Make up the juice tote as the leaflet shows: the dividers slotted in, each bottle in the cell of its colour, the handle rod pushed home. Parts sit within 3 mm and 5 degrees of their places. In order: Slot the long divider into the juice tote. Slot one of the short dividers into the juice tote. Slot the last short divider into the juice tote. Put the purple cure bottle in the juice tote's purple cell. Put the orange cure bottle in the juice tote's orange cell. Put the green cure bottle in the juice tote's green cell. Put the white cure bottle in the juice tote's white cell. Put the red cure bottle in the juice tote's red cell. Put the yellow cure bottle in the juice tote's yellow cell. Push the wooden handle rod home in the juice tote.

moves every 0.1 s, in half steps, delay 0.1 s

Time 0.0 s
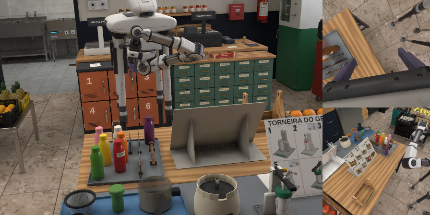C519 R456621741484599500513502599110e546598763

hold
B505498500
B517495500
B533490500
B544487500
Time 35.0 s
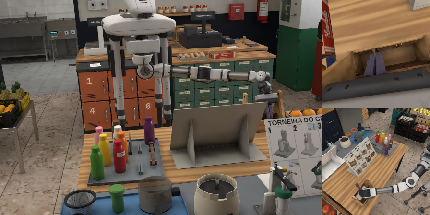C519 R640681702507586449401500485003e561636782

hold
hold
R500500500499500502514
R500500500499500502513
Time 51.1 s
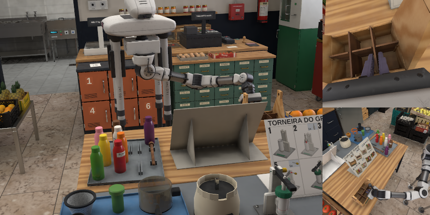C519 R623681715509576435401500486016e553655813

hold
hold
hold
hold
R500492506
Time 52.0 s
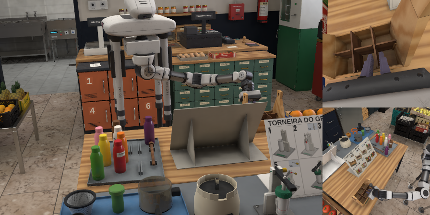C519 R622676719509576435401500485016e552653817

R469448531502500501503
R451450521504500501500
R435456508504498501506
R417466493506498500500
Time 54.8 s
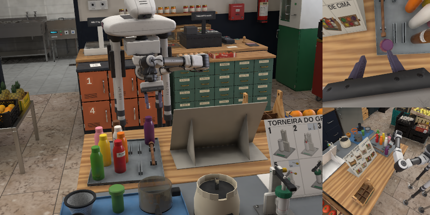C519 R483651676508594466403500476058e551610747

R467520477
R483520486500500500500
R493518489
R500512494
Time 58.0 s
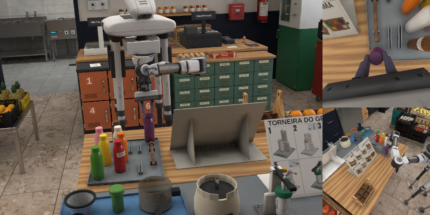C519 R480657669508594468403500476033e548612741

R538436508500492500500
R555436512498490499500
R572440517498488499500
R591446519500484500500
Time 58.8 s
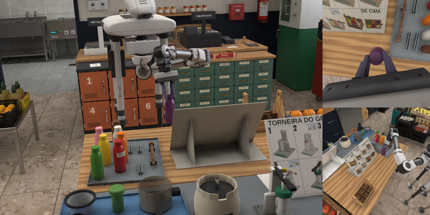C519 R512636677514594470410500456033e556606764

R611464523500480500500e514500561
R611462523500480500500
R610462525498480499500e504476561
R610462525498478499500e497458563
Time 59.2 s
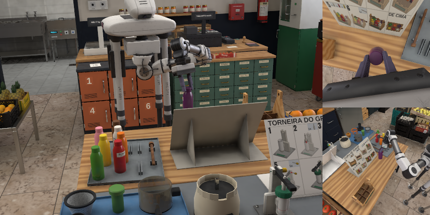C519 R534629682518594472417499444033e558605776

R611462526500478500500
R611462523500480500500
R611462523500480500500
R610462525500480497500
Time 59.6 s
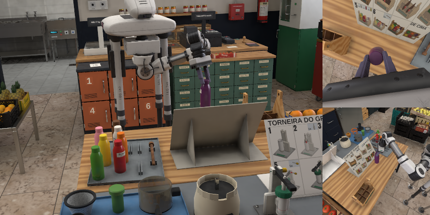C519 R557621687522594475426499433033e557600785

R610462525500480497500
R610462525500480500500
R611462523500480500500
R611462523498480499500
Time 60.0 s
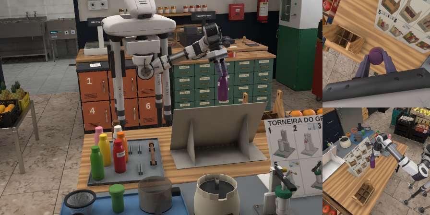C519 R580614692525594478436499423033e556597787

R608462524498478499500
R608464524500478500500
R604468523501480498500
R594484519500484497500
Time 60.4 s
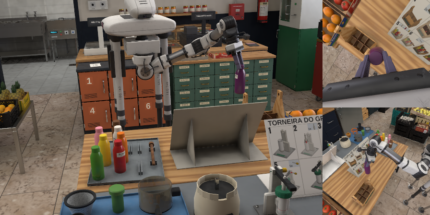C519 R602607698527594482449499414033e555592782

R580504517500486497500
R563528512498488499500
R548550509498490499500
R529576506
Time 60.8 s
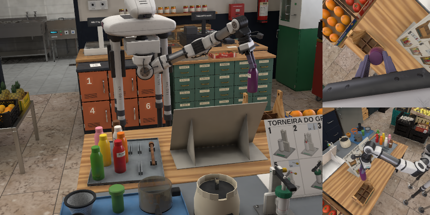C519 R616612701530594484456498410033e555595779

R514596502500498500500
R503600500
R500594500e517554520
R497578500
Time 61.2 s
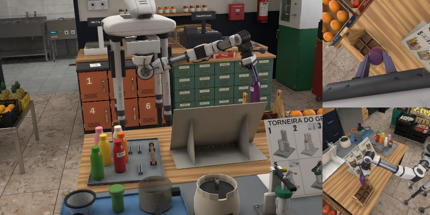C519 R618631701530594484457499410033e559605785

R498564499
R500542500
R500526500
R499510502
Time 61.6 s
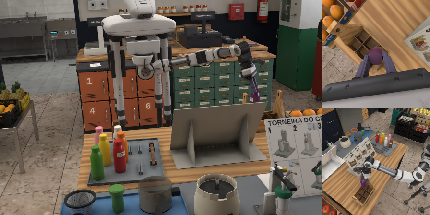C519 R619642701530594484457499410033e560611787

hold
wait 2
R498500499
R496504499
R494514498
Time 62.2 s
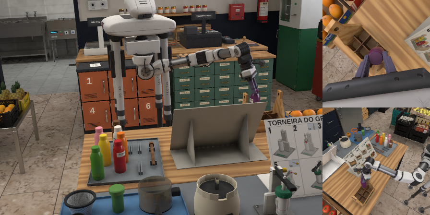C519 R618643701530594484457499410033e560612787

R494522498
R496536499
R497546500501500498500
R499556502
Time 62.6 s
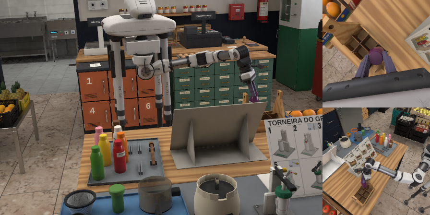C519 R617649700530594484457499410033e561615788

R498554499
R498548499
R500538500
R500524500
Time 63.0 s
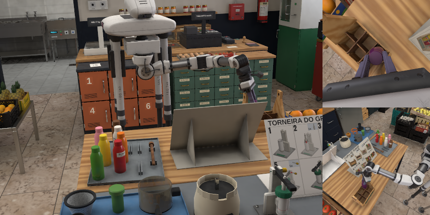C519 R617660700531594485458499409033e561620790

R499512502
hold
R499500502
hold
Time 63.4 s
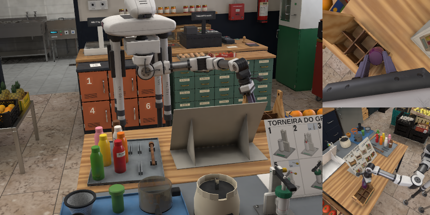C519 R617662700531594485458499409033e561621790

R500500500
R500500500500500500514
R500500500500500500511
hold
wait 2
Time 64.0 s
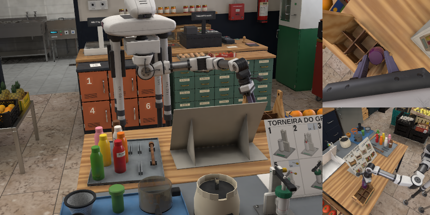C519 R617662700531594485458499409047e561621790

hold
hold
hold
R500490500
R500476500
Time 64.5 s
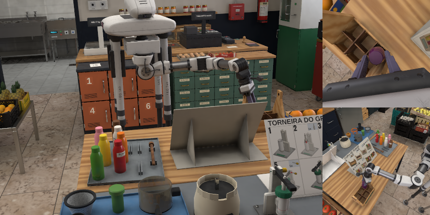C519 R617662700531594485458499409044e561621790

R498456499
R496440499
R484430494498504499500
R468430488500508497504
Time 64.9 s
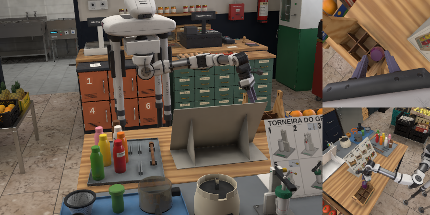C519 R616650700531594484457499410044e561615789

R449444480497512495500
R428462473495516493500
R411484466495520490500
R396498462495522490503e501512514
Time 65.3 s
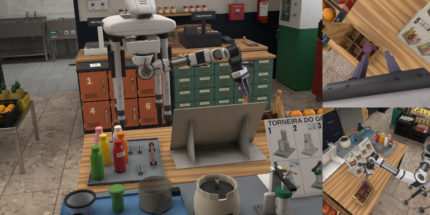C519 R602642695534592478447500415048e560611792

R389508458492524491500e502516510
R389508458492526491500
R389506458492526491500
R389506458491524492500
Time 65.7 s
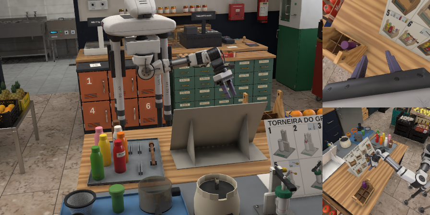C519 R579643686536588468433500426047e560613793

R387508457490524494500
R387508457491526492503
R386506458491526492500
R386506458490526494504
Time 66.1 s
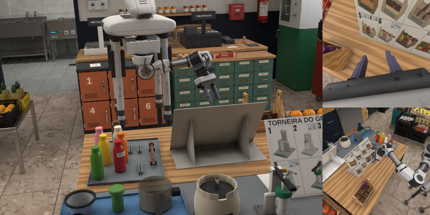C519 R556645677535583456421500438047e561614788

R386506458490526494500
R387506457490526494500
R386506458488524495500
R386506458488524495500
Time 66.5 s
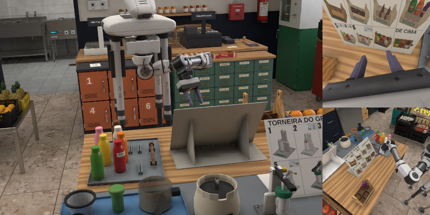C519 R533646668529578444412500453051e560615778

R386506458488526495500
R386506458488526495503
R383506459487526497500
R383506459487526497504
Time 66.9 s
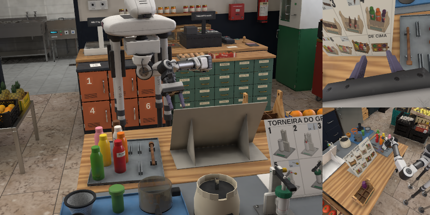C519 R509647659521571433405500470051e558616764

R383506459488526498500
R383506459488524498500
R383506461487524500500
R383504461487526500500
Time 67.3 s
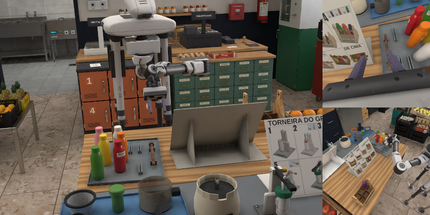C519 R485648651510565425401500487055e552618748

R385504460487526500500e460510427
R386506458487524500506e459510428
R396512456489522501500e455514433
R408516454489520501500e454520440
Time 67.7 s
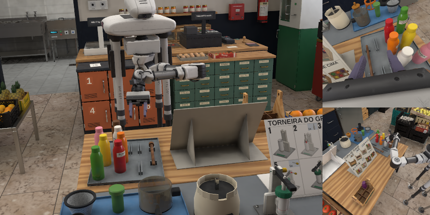C519 R462650642497559419400500504055e543620733

R428520455492516501500
R448518459494510500496
R473514467496506502500
R488512477
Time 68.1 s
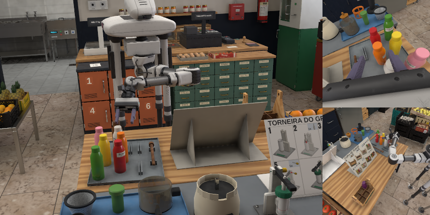C519 R451654633490555417401500512061e537624724

R498508487500500500507
R498504496500500500500
hold
hold
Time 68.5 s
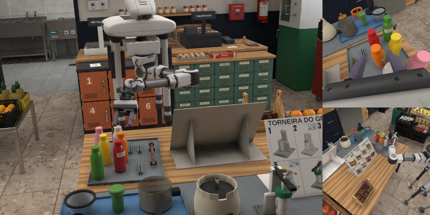C519 R450655632489555417401499513058e536626724

hold
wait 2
R501502496
R499506489500500500503
R498512480
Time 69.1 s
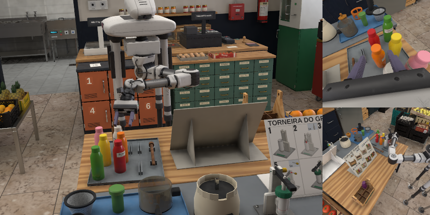C519 R451655631489554417401499513058e536626723

R496518473500500500494e488500487
R496522465e484504484
R495526459500500500487
R495528462
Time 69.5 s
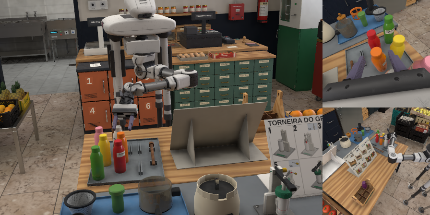C519 R450660624489555417401499512051e533628720

R494520466500500500496
R495514478
R499510486
hold
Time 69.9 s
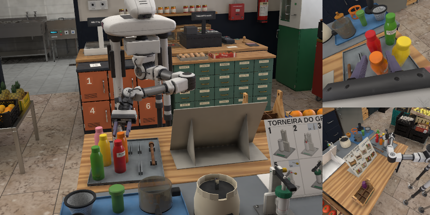C519 R449663619489555417401499512047e530630718

R500500497
hold
R500500500500500500460
R500500500500500500460
R500500500500500500460
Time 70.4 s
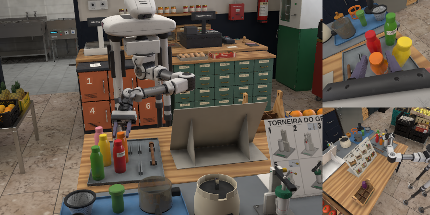C519 R449663618489555417401499512047e530630718

R500500500500500500460
hold
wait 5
R500490500
R502478501
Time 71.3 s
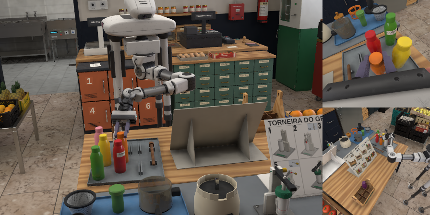C519 R449663618489555417401499513033e530630718

R504456501
R510442506
R527432512500498500500e520456517
R543432521500496500500e529456530
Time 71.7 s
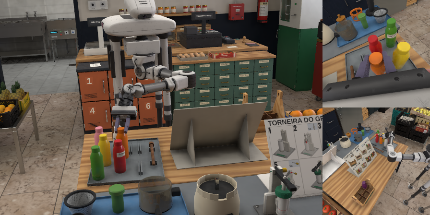C519 R451654619489555417401499512033e532624720

R568440528497494500500e545466546
R582458536500492500500e555480559
R598458539500492500500e560478572
R603470545500492500500e561488580
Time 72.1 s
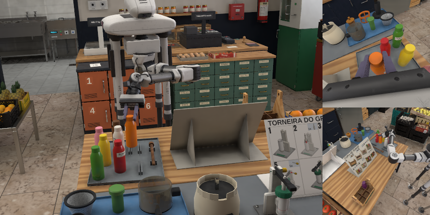C519 R465643625493555417400499508033e542618731

R607470546497490500500e558486589
R607472546498490499500
R607472546500492500500
R607470546500492500500
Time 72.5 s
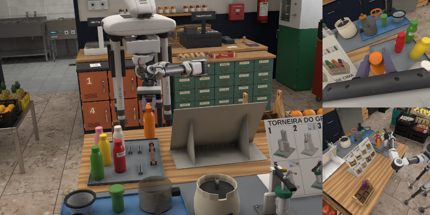C519 R486638635498555416400500502033e553615750

R607472546500490500500
R606472545500490500500
R609474545500492500500e523496593
R607472546500492500500e519494595
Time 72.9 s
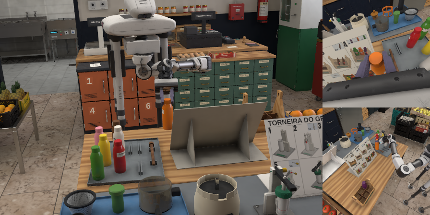C519 R508632645503555416400499496033e559615769

R607472546500490500500e513494590
R606472545500490500500
R607472546500492500500
R607472546498492499500
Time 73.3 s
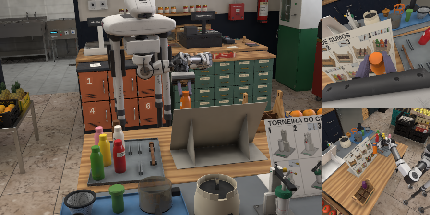C519 R530626655508555417401499490033e561615786

R607472546498490499500
R606472545500490500500
R606472545500490500500
R607472546500492500500
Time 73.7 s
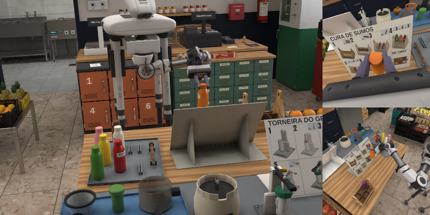C519 R552621665513555417401499483033e560616799

R607472546500492500500
R607472546500490500500
R607472546500490500500
R606474548500490500500
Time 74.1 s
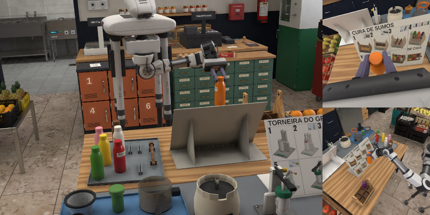C519 R574615674518555418403499477033e559617807

R607472546498490499500
R607472546498490499500
R607472546500492500500
R605472547500492500500
